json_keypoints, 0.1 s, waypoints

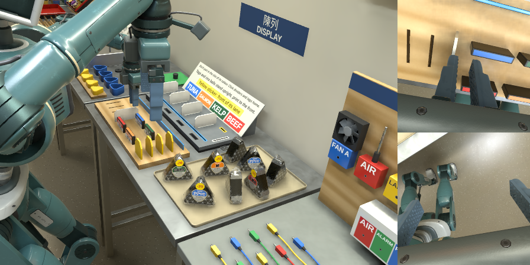R 324 -330 413, 0 0 -100, 0 -100 0, 110. L 357 313 95, 0 0 -100, 26 -96 0, 16. Base. Camera 229 -979 725, 24 83 -50, 97 -25 7
{"right": {"points": [324.1, -330.6, 532.6, 324.0, -265.5, 412.6, 324.0, -395.5, 412.5]}, "left": {"points": [356.6, 313.1, 214.7, 361.8, 295.8, 94.7, 352.4, 330.6, 94.7]}, "base": [0.0, 0.0, 0.000]}

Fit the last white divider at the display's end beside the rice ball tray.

{"right": {"points": [324.1, -330.6, 532.4, 324.1, -265.6, 412.4, 324.2, -395.6, 412.4]}, "left": {"points": [332.4, 320.3, 206.7, 337.4, 303.7, 86.6, 327.8, 338.4, 86.8]}, "base": [0.1, -0.1, 0.000]}
